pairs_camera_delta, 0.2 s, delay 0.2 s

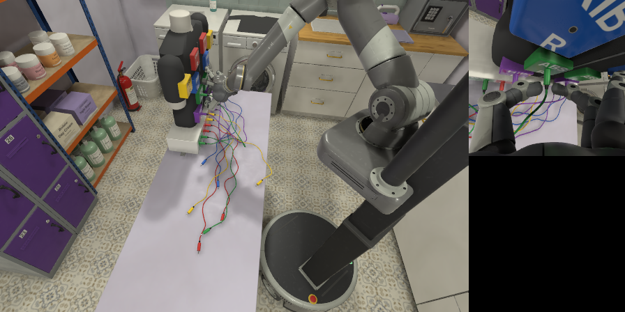R -124 -283 1108, -57 3 82, 14 -98 13, 15, tips 0 -20 158, 30 122 160, 0 18 160, -30 125 157. Base. Camera 887, 3 -64 -76

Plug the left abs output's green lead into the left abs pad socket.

position x=+16 y=+21 z=-28 rotation rx=-0.1 ry=+0.0 rz=-0.3 grip=-1 thumb thumb_x=+0 thumb_y=+0 thumb_z=+0 index index_x=+0 index_y=+3 index_z=-3 middle middle_x=+0 middle_y=-1 middle_z=+0 ring ring_x=+0 ring_y=+0 ring_z=-1 | base forward=+0 left=+0 turn_left=+0.0
